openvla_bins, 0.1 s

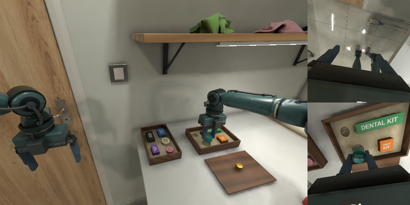R 265 163 639, 1 90 44, 97 -11 21, 38. L -299 181 404, 0 89 45, 97 -11 21, 110. Base. Camera 509, 0 -89 -46

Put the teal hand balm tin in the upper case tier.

128 132 131 122 129 127 81 128 128 128 128 128 128 255 128 128 128
